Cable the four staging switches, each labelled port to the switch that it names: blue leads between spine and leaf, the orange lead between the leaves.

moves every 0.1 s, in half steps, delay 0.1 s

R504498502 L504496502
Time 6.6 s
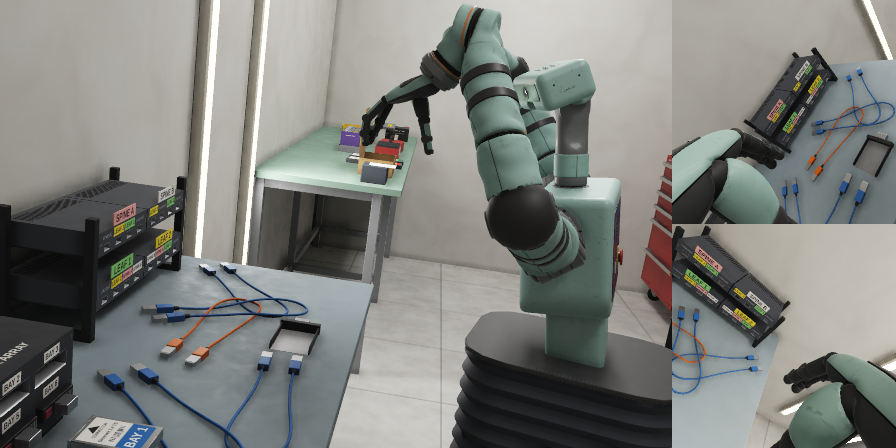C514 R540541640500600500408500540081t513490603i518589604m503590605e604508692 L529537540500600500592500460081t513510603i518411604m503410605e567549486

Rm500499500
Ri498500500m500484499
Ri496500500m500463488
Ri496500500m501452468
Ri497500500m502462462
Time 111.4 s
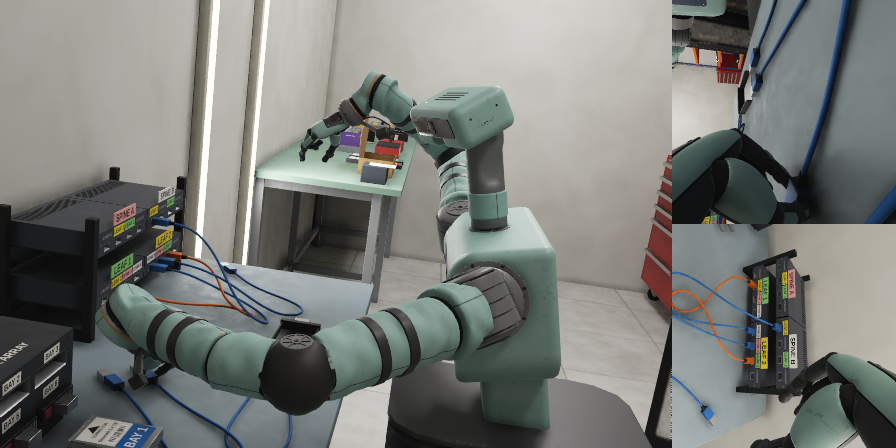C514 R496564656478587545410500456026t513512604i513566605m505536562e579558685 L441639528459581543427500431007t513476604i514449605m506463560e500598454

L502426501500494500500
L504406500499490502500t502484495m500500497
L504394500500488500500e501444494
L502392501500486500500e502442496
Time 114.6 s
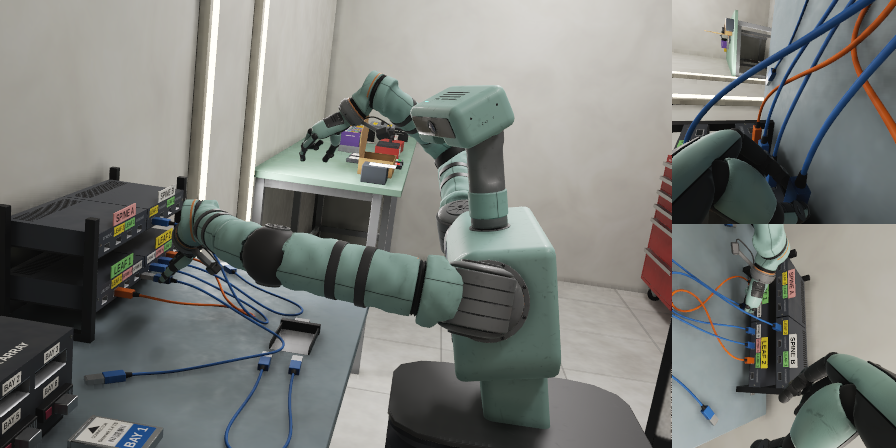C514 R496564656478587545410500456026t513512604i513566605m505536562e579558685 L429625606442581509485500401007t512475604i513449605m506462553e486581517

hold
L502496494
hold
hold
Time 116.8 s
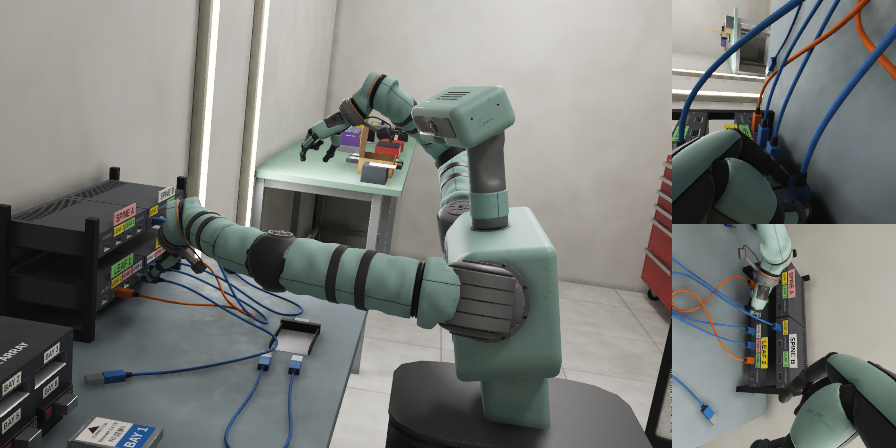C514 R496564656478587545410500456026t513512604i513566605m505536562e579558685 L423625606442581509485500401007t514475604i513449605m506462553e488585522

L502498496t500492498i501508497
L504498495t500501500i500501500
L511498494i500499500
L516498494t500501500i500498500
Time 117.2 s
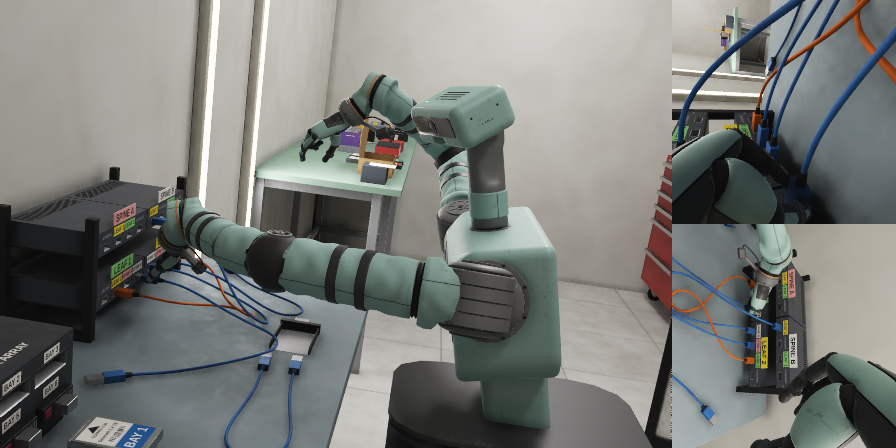C514 R496564656478587545410500456026t513512604i513566605m505536562e579558685 L423625606442581509485500401009t513477604i513448606m506462553e488584522

L515496496t501501500i500498500
Lt501502500i500497500
Lt500505500i500495500m500502503
Lt499504500m500501503
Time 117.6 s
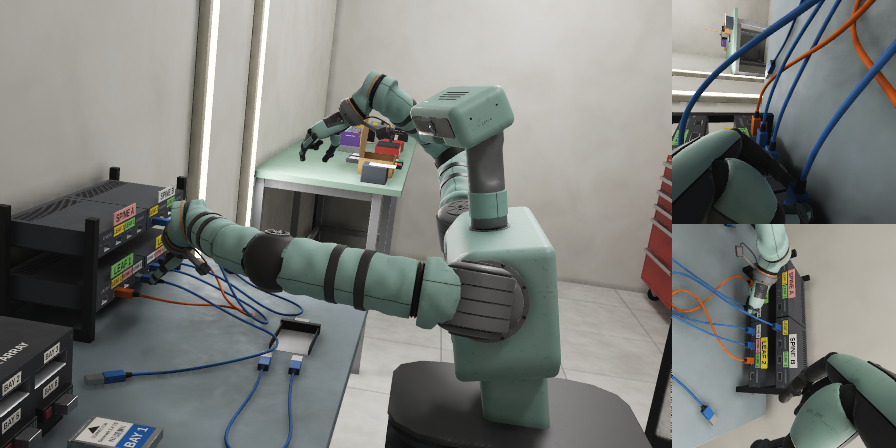C514 R496564656478587545410500456026t513512604i513566605m505536562e579558685 L425625605442581509485500401012t514478604i513446606m506462553e487584519

Lt499501500m500502506
L511500494t499493500i500506500m499500508
L528504490t500488500i500506500
L533504490t500491500i500506500
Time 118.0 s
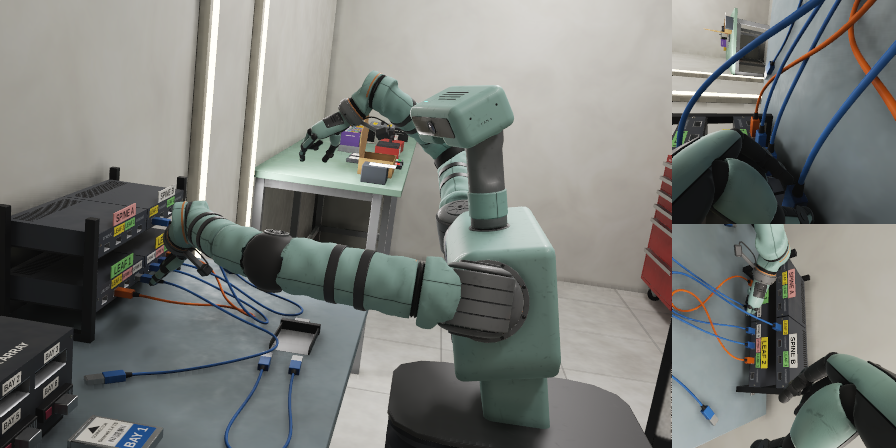C514 R496564656478587545410500456026t513512604i513566605m505536562e579558685 L426626605442581509485500401011t513478605i513444606m505464560e486583518

L518500493t500499500m500500501
L504498495t500497499i501507499m500500499
Lt499499500i500503500m501500500
L499498497t500498499i500503499
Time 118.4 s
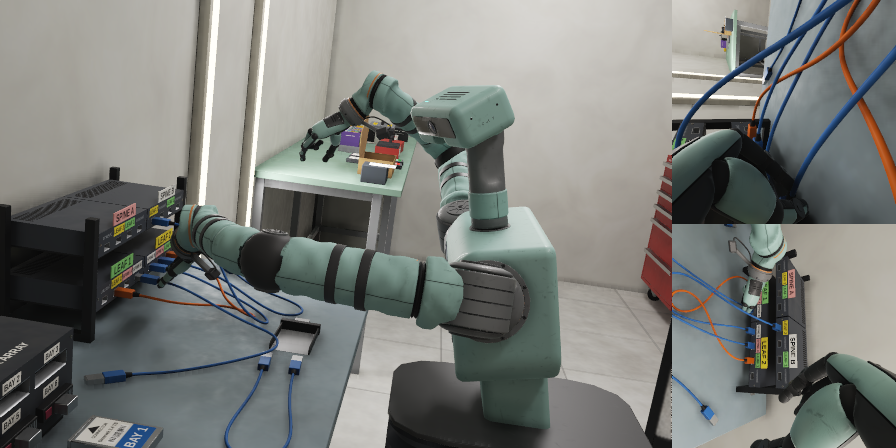C514 R496564656478587545410500456026t513512604i513566605m505536562e579558685 L429627604442581509485500401002t513472604i513451605m505463562e486582515

L500496496t501494498i501505498m500500499
L500496496t500500501i500501500m499500500
L496494498502500501500t500498500i500503500
L493494501m500500498
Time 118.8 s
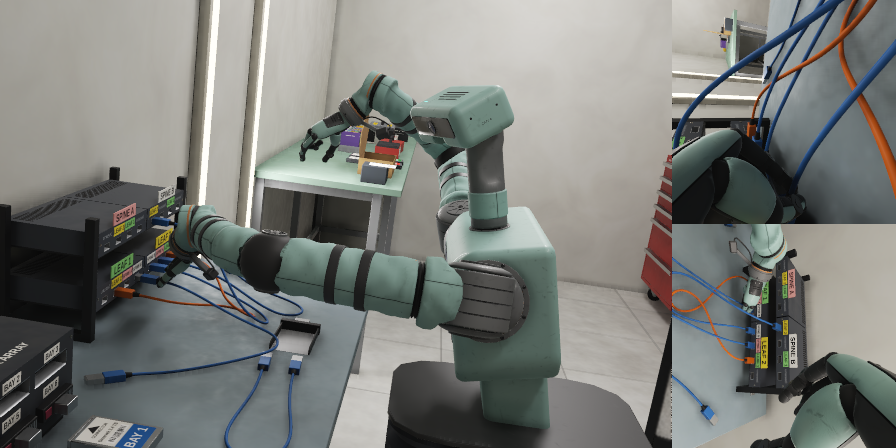C514 R496564656478587545410500456026t513512604i513566605m505536562e579558685 L428627604442581509485500401000t513470604i514453605m505463562e486583515

L491494500t500497499i501504499
L490496498t500496499m501500497
L490498498i500503499m500500497
hold
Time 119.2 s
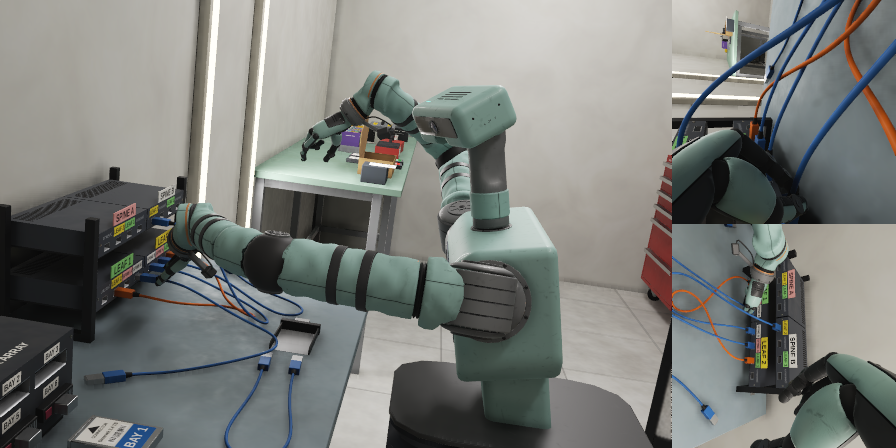C514 R497564656478587545410500456026t513512604i513566605m505536562e579558685 L427626605442581509485500401000t514471604i515455605m505463559e486584517

Li499502499
Lt499497499
L492498494t499498499i499501500m500500501
Lt499497499i500501500
L487498494t499495498i500503499
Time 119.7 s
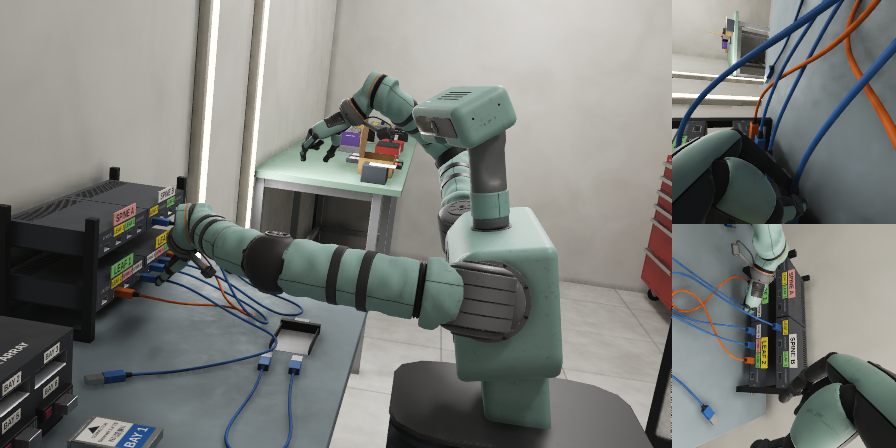C514 R497564656478587545410500456026t513512604i513566605m505536562e579558685 L427626605442581510484501401000t513471604i514455605m505463558e486584517

L483498495t500495499m500500499
L483498495t500496499i500502499
L485496494t500494499i500504499
L489496495i500505498m500500498
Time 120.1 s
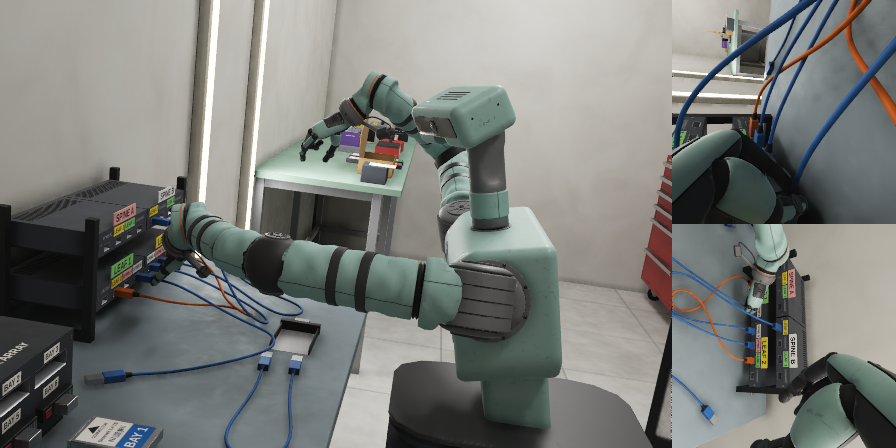C514 R496564656478587545410500456026t513512604i513566605m505536562e579558685 L425626605442581509484500401000t513470604i514454605m505463558e487585519

L487496494
L490496493t499495499i500504499
L496498494t499497499i500503500
L501498494i500502500m500500501e499490497
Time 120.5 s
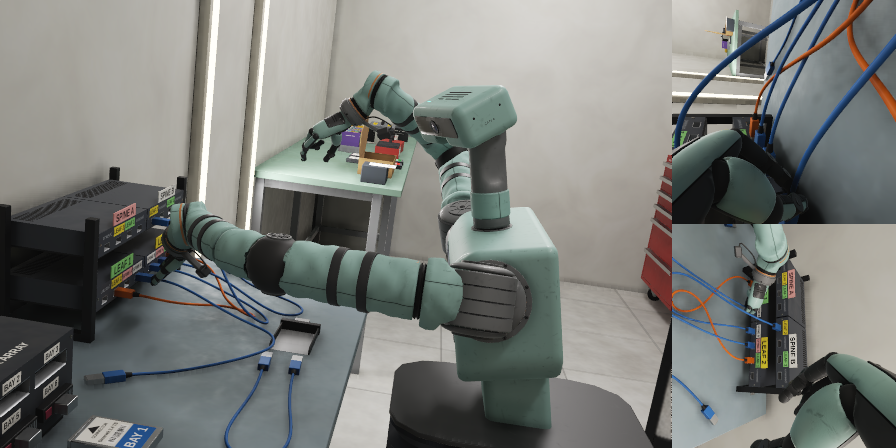C514 R497564656478587545410500456026t513512604i513566605m505536562e578558685 L425626605442581510484501401000t514470605i514455605m505463556e487585519

L505496493t499498499
L509494495m500500502
Lm500500502
Lm500500502
